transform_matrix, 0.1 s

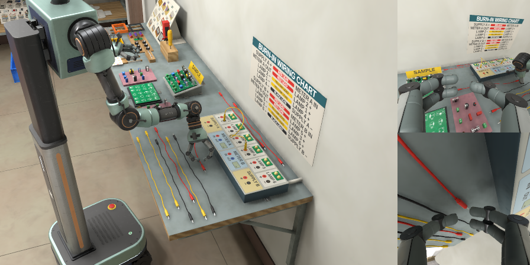R 413 -412 38, -14 -55 -83, 70 -64 31, 18, tips 0 -18 130, 12 17 130, -12 17 131. L 423 148 323, 77 -54 -33, -57 -82 0, 18, tips 0 18 130, 12 -17 130, -12 -17 130. Base. Camera -381 -1540 1197, 46 67 -59, 82 -57 0
right matrix: 0.698 0.703 -0.136 0.413 0.538 -0.640 -0.548 -0.412 -0.472 0.310 -0.825 0.038; gripper: 0.018; thumb: 0.000 -0.018 0.130; index: 0.012 0.017 0.130; middle: -0.012 0.017 0.131
left matrix: 0.270 -0.574 0.773 0.423 -0.188 -0.819 -0.543 0.148 0.945 0.001 -0.328 0.323; gripper: 0.018; thumb: 0.000 0.018 0.130; index: 0.012 -0.017 0.130; middle: -0.012 -0.017 0.130
base: 0.000 0.000 0.000

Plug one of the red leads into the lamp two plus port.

right matrix: 0.637 0.757 -0.146 0.413 0.571 -0.591 -0.570 -0.412 -0.518 0.280 -0.808 0.033; index: 0.012 0.017 0.131
left matrix: 0.269 -0.575 0.773 0.423 -0.188 -0.818 -0.543 0.147 0.945 0.001 -0.328 0.323; gripper: 0.019; thumb: 0.000 0.019 0.129; index: 0.012 -0.017 0.131; middle: -0.012 -0.017 0.131
